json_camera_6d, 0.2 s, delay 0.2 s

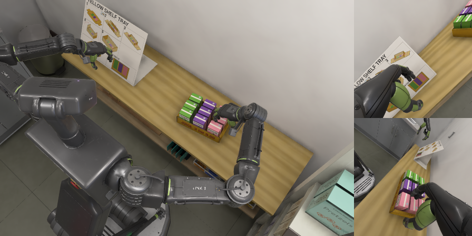R 201 25 1291, 3 47 88, -72 -60 34, 60, tips 15 9 125, 24 84 126, 6 84 126, -10 41 63, -22 40 57. L -346 -257 1409, 1 47 88, -77 56 -29, 60, tips 15 -9 124, 23 -84 125, 6 -84 125, -10 -40 66, -21 -40 59. Base. Camera 2116, -1 -47 -88
{"right": {"position": [0.201, 0.025, 1.291], "rotation": [-0.691, 0.645, -0.327, -0.723, -0.600, 0.344], "gripper": 0.060, "thumb": [0.015, 0.009, 0.125], "index": [0.024, 0.084, 0.126], "middle": [0.006, 0.084, 0.126], "ring": [-0.010, 0.041, 0.063], "little": [-0.022, 0.040, 0.057]}, "left": {"position": [-0.346, -0.257, 1.409], "rotation": [0.634, 0.679, -0.371, -0.773, 0.564, -0.289], "gripper": 0.060, "thumb": [0.015, -0.009, 0.124], "index": [0.023, -0.084, 0.125], "middle": [0.006, -0.084, 0.125], "ring": [-0.010, -0.040, 0.066], "little": [-0.021, -0.040, 0.059]}, "base": [0.000, 0.000, 0.000]}

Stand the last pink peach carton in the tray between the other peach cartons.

{"right": {"position": [0.206, 0.082, 1.232], "rotation": [-0.850, 0.466, -0.247, -0.527, -0.745, 0.409], "gripper": 0.060, "thumb": [0.015, 0.010, 0.125], "index": [0.024, 0.085, 0.126], "middle": [0.006, 0.084, 0.125], "ring": [-0.010, 0.041, 0.065], "little": [-0.022, 0.040, 0.059]}, "left": {"position": [-0.346, -0.256, 1.408], "rotation": [0.634, 0.679, -0.370, -0.773, 0.564, -0.290], "gripper": 0.061, "thumb": [0.015, -0.009, 0.124], "index": [0.023, -0.084, 0.125], "middle": [0.006, -0.084, 0.125], "ring": [-0.010, -0.040, 0.066], "little": [-0.022, -0.040, 0.058]}, "base": [0.000, 0.000, 0.000]}
